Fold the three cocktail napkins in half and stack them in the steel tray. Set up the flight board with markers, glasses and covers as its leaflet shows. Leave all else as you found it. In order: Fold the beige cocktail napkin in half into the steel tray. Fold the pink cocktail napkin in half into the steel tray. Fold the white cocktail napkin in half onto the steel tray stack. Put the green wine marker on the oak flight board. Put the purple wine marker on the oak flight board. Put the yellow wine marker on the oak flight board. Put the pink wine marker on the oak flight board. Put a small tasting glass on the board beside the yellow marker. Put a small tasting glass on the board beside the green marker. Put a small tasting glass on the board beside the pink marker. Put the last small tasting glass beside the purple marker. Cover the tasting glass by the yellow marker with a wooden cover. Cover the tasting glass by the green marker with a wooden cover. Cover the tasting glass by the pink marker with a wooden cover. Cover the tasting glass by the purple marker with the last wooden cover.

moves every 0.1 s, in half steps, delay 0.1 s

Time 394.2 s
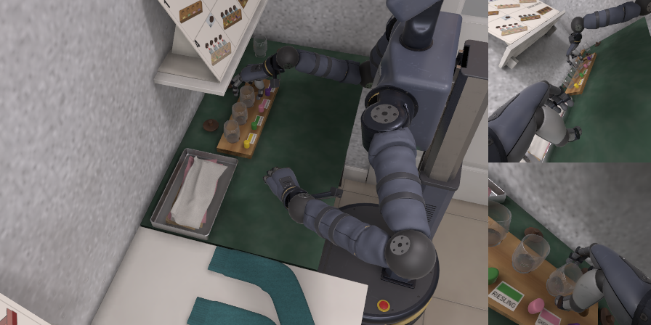C552 R483825577483599504404483520062t515508624i524585625m506585625r490540566l478539559e588811583 L510804461489594533530535411040t515481624i521426625m504426626r487425622l472423610e567732370

R502456502
R502452514500502500500
R505454531500506500500
R508472551498510500500
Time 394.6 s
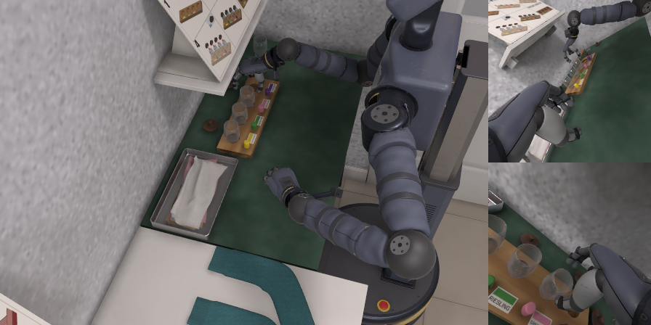C552 R483816578483598505404483521062t515508624i524585625m506585625r490540566l478539559e584810584 L510804461489594533530535411040t515481624i521426625m504426626r487425622l472423610e567732370

R511490564498514500500
R512500572500516500500
R514502574500516500500
R514502572500516500500
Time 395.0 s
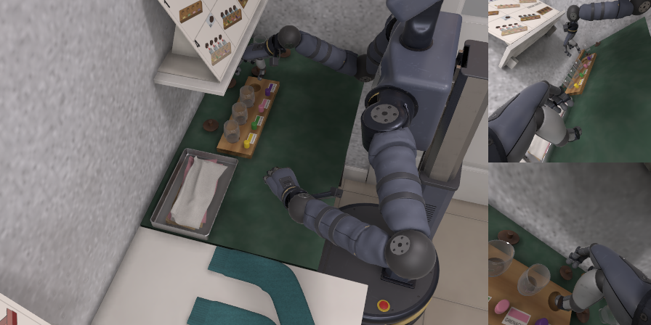C552 R485812591484599505406483530062t515508624i524585625m506585625r490540566l478539559e585809589 L510804461489594533530535411040t515481624i521426625m504426626r487425622l472423610e567732370

R512502570500516500500
R512502572500514500500
R512502572500514500500
R512502572502516500500
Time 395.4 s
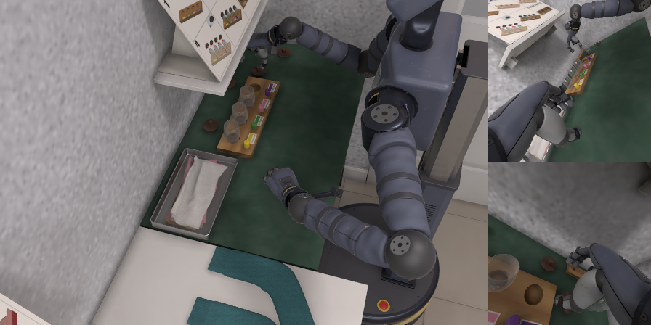C552 R488813606484599507410483540062t515508624i524585625m506585625r490540566l478539559e588807593 L510804461489594533530535411040t515481624i521426625m504426626r487425622l472423610e567732370

R512502572500516500500
R512500572500516500500
R512500572500514500500
R512500572500514500500
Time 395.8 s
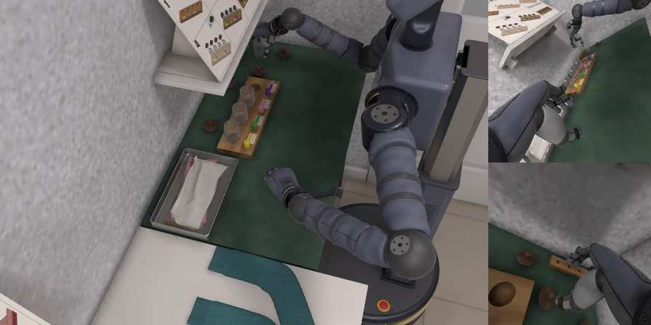C552 R490813622485599508415483551062t515508624i524585625m506585625r490540566l478539559e589806597 L510804461489594533530535411040t515481624i521426625m504426626r487425622l472423610e567732370

R512502572500516500500
R512504570502516500500
R511506568502512500500
R509512559500508500500
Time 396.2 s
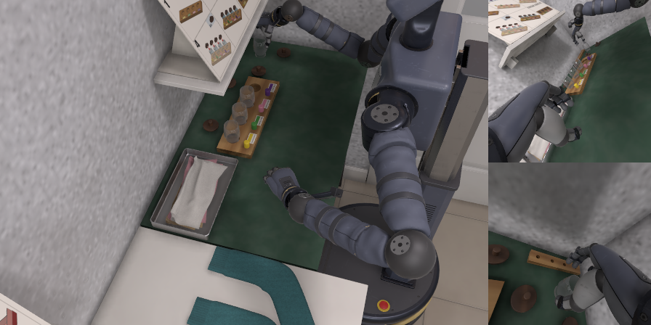C552 R493814637486599510421483560062t515508624i524585625m506585625r490540566l478539559e590804601 L510804461489594533530535411040t515481624i521426625m504426626r487425622l472423610e567732370

R509520547
R506518535
R506514523
R503508510
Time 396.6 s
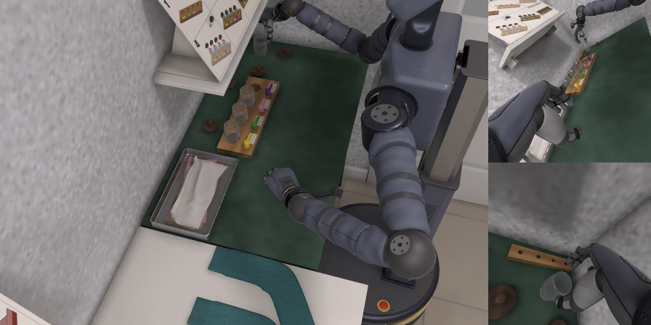C552 R495817648487599510424483562062t515508624i524585625m506585625r490540566l478539559e591802604 L510804461489594533530535411040t515481624i521426625m504426626r487425622l472423610e567732370

hold
hold
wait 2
R500502500
R498506500
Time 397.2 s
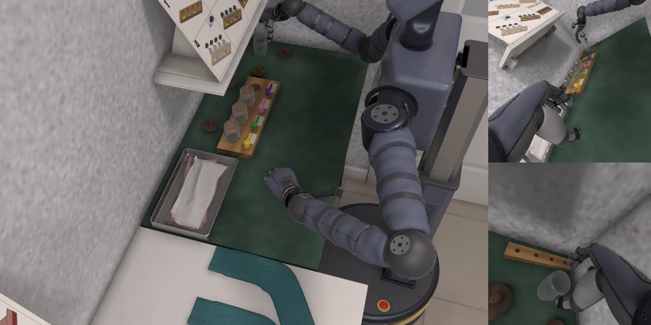C552 R495818649487599510424483562062t515508624i524585625m506585625r490540566l478539559e591802604 L510804461489594533530535411040t515481624i521426625m504426626r487425622l472423610e567732370

R498512498502500500500
R498516498
R500520498
R500522500
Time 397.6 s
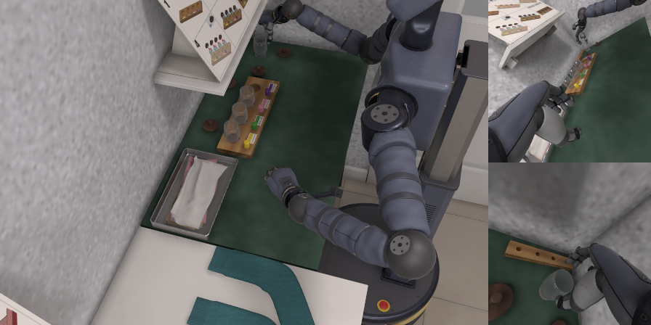C552 R495821649487598511424482562062t515508624i524585625m506585625r490540566l478539559e592803603 L510804461489594533530535411040t515481624i521426625m504426626r487425622l472423610e567732370

R500524500
R500522500
R500520498
R500516500
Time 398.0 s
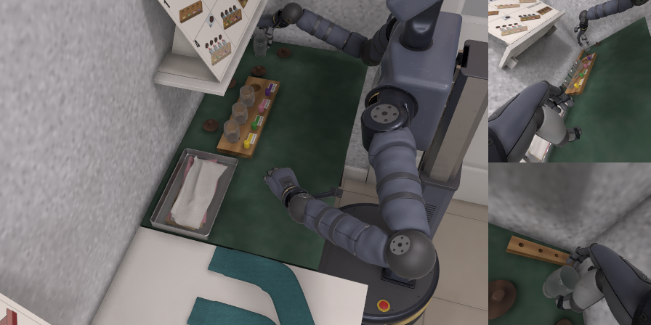C552 R495825649487598511424483562062t515508624i524585625m506585625r490540566l478539559e592804602 L510804461489594533530535411040t515481624i521426625m504426626r487425622l472423610e567732370

R500512500
R500510500
hold
hold
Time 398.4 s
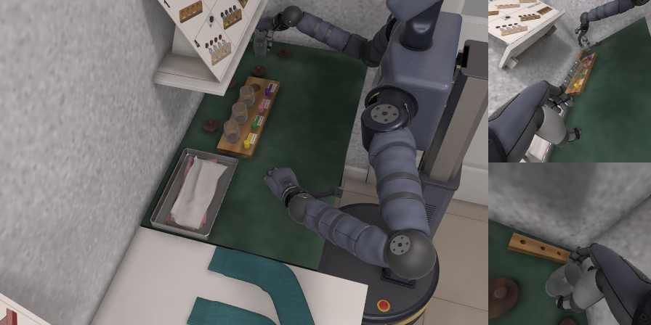C552 R495828649487598511424483562062t515508624i524585625m506585625r490540566l478539559e593804601 L510804461489594533530535411040t515481624i521426625m504426626r487425622l472423610e567732370

hold
Rt500505500i500495500m500495500
hold
Rt500505500i500495500m500495500
Rt500504500i500495500m500495500
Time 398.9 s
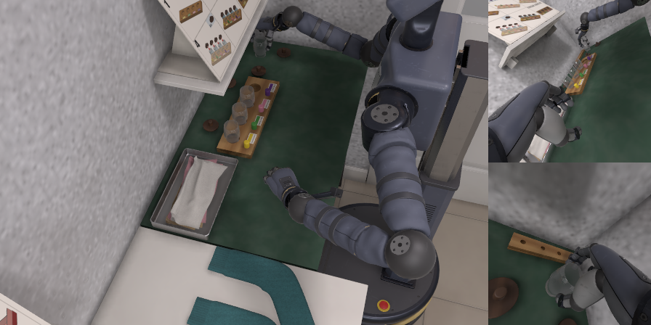C552 R495828649487598511424482562054t515512624i524581625m506581625r490540566l478539559e593804601 L510804461489594533530535411040t515481624i521426625m504426626r487425622l472423610e567732370

Rt500504500i500495500m500495500
Rt500504500i500495500m500495500
Rt500499500i500495500m500501500
Rt500501500i500499500m500499500
Rt500507499i500498499m500497499r500500499
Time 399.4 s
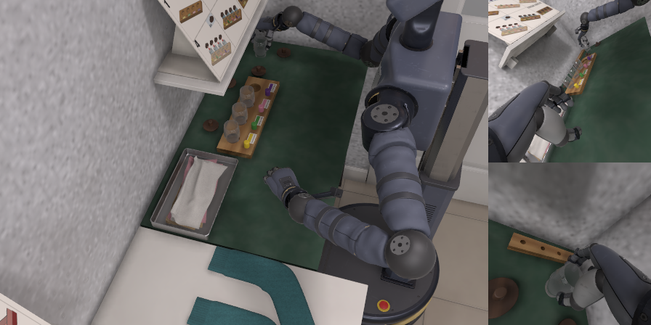C552 R495828649487598511424482562048t515514625i524576625m506577625r490540566l478539559e593804601 L510804461489594533530535411040t515481624i521426625m504426626r487425622l472423610e567732370

Rt501513498i499496499m500494498r500500497l501500497
Rt501516498i499494499m500493498
Rr500500497
Ri499492499m500492499r500500497l501501498
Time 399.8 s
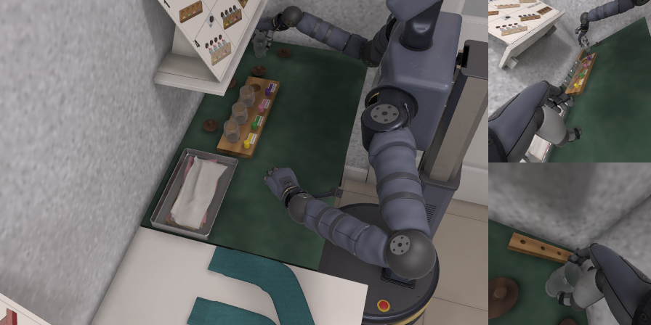C552 R495828649487598511424483562045t515516624i524576625m506577625r490540564l479539557e593804601 L510804461489594533530535411040t515481624i521426625m504426626r487425622l472423610e567732370

Rl501501498
Rr500500497l500500498
Rr500500497l500500498
hold
Rt501515498r499501497l500501498
hold
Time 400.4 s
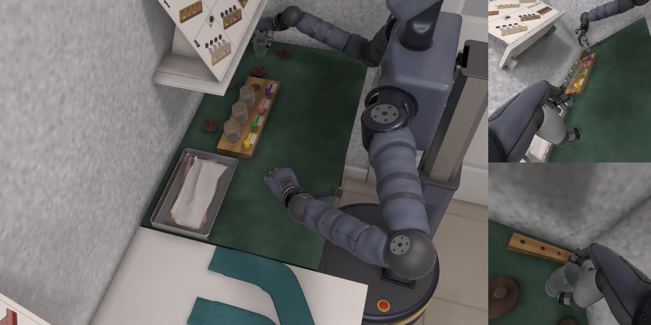C552 R495828649487598511424482562045t515516624i524575625m506576625r491540558l479540553e593804601 L510804461489594533530535411040t515481624i521426625m504426626r487425622l472423610e567732370

R500496500
R502490500r500501499l500501498
R500480500
R500470500
R500460500i500493499r500502499
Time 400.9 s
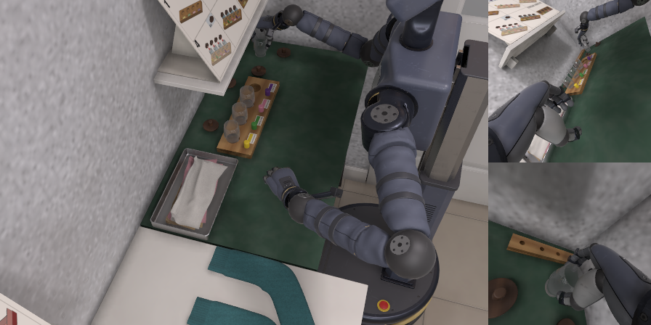C552 R495826649487598511424483562045t515516624i524575625m506576625r490541557l478542551e593804601 L510804461489594533530535411040t515481624i521426625m504426626r487425622l472423610e567732370

R502454500
R501458490500498500500
R497468473500494500500
R495482459500490500500
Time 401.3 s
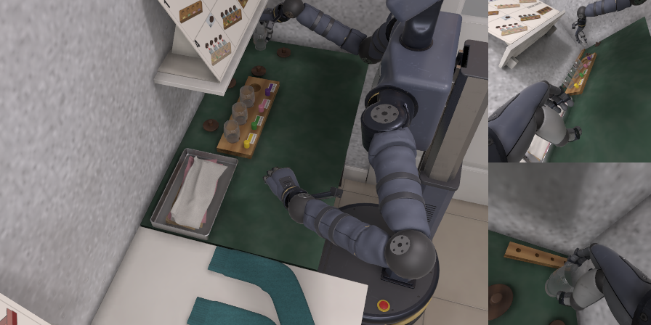C552 R495817648486598511423482562045t515516624i524575625m506576625r490543556l478542551e591802603 L510804461489594533530535411040t515481624i521426625m504426626r487425622l472423610e567732370

R493492451498486500500
R496498449498486500500
R495500451500486500500
R495502451500486500500
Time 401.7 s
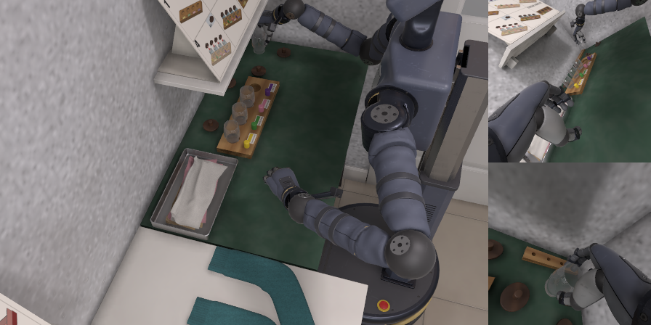C552 R494815638486598510418483555045t515516624i524575625m506576625r490543556l478542551e592803602 L510804461489594533530535411040t515481624i521426625m504426626r487425622l472423610e567732370

R494500449500486500500
R494498449500486500500
R494500449500486500500
R495500451498486500500
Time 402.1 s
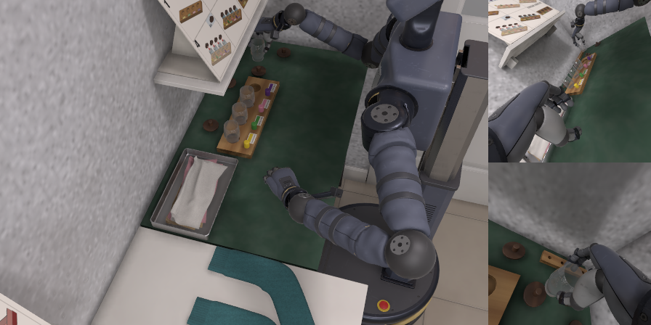C552 R492815628485598509413482546045t515516624i524575625m506576625r490543556l478542551e593805600 L510804461489594533530535411040t515481624i521426625m504426626r487425622l472423610e567732370

R495500451498486500500
R495500451500486500500
R494500449500486500500
R494500449500486500500
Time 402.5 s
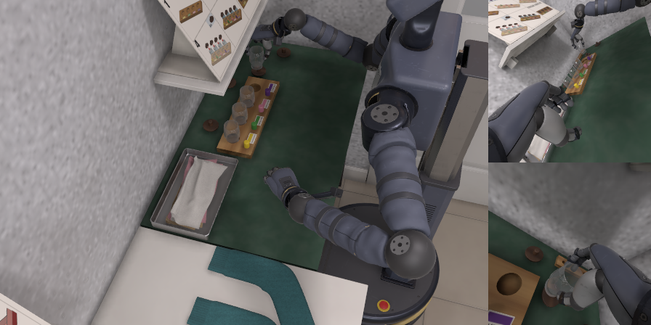C552 R491815617484598507409483537045t515516624i524575625m506576625r490543556l478542551e593806598 L510804461489594533530535411040t515481624i521426625m504426626r487425622l472423610e567732370

R493500451500488500500
R493502451500488500500
R495506451500488502500
R495512457
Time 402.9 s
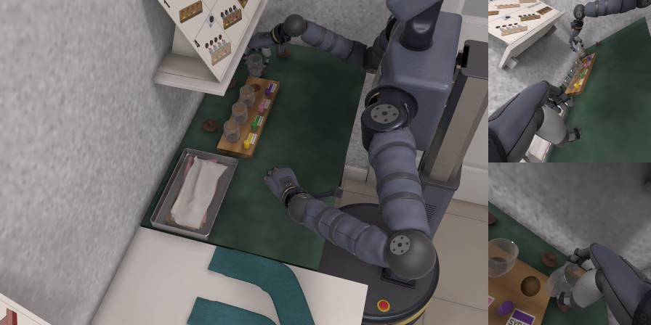C552 R490816606484598505406483528045t515516624i524575625m506576625r490543556l478542551e593807596 L510804461489594533530535411040t515481624i521426625m504426626r487425622l472423610e567732370

R496518465498496500500
R497518473
R500514484500500500500
R499508490
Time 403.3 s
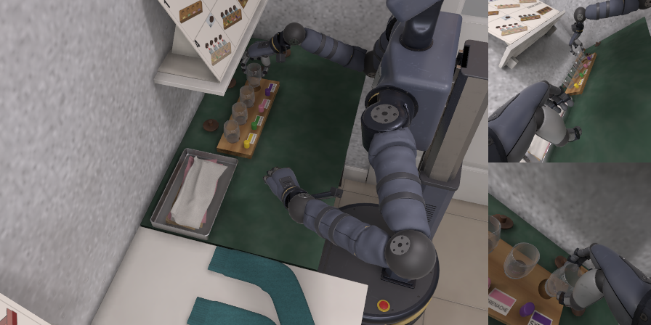C552 R489819598483598504405483524045t515516624i524575625m506576625r490543556l478542551e593809592 L510804461489594533530535411040t515481624i521426625m504426626r487425622l472423610e567732370

hold
hold
hold
R500500500
R500502500
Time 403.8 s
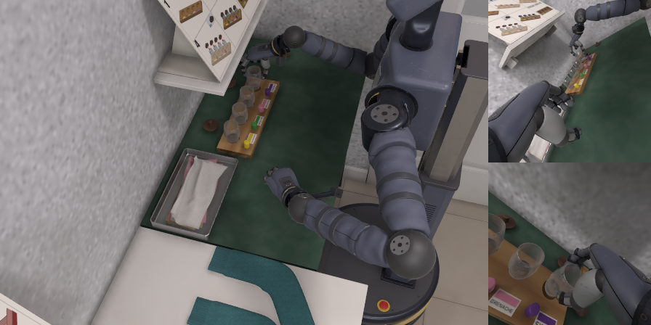C552 R489820597483598504405482524045t515516624i524575625m506576625r490543556l478542551e594809591 L510804461489594533530535411040t515481624i521426625m504426626r487425622l472423610e567732370

R502504500
R502504502
R502506502
R500508500
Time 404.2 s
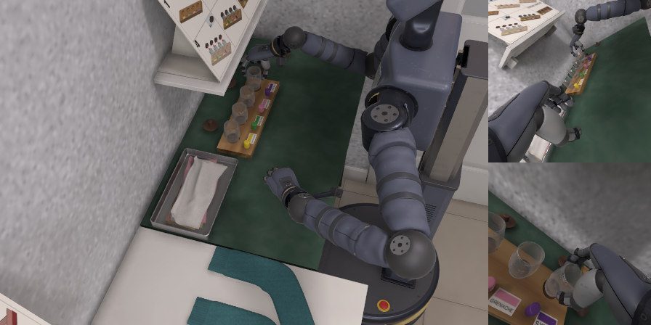C552 R489821597483598504405482524045t515516624i524575625m506576625r490543556l478542551e594809591 L510804461489594533530535411040t515481624i521426625m504426626r487425622l472423610e567732370

R500508500
R500508500
R502508500
R500508500
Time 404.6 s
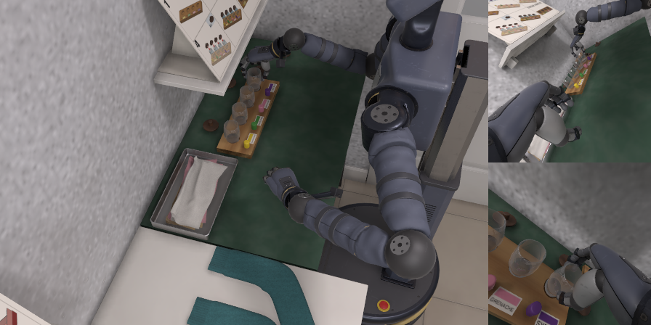C552 R489823597483598504405482524045t515516624i524575625m506576625r490543556l478542551e595810591 L510804461489594533530535411040t515481624i521426625m504426626r487425622l472423610e567732370

R500508500
R500510500
R500508500
R500506500
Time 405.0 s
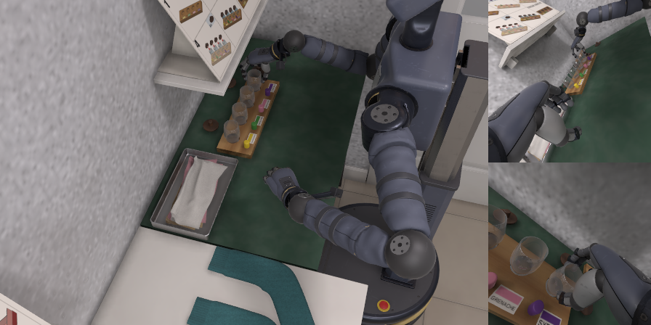C552 R489825597483598504405482524045t515516624i524575625m506576625r490543556l478542551e595810590 L510804461489594533530535411040t515481624i521426625m504426626r487425622l472423610e567732370

hold
R502506500
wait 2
R500504500t500511499i499495500m500494499
R500500500t500504500i500498500m500498500
Rt500499500i500501500m500501500
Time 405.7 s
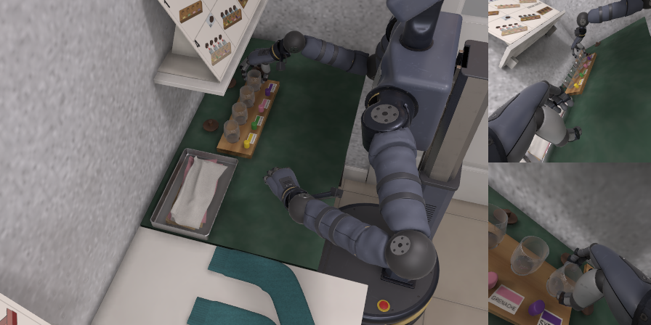C552 R489825597482598504405482524045t515516624i524575625m506576625r490543556l478542551e596810590 L510804461489594533530535411040t515481624i521426625m504426626r487425622l472423610e567732370

Rt500498500i500502500m500502500
Rt500497500i500503500m500503500
Rt500496500i500504500m500504500
Rt500493500i500508500m500507500r500498504l500499504
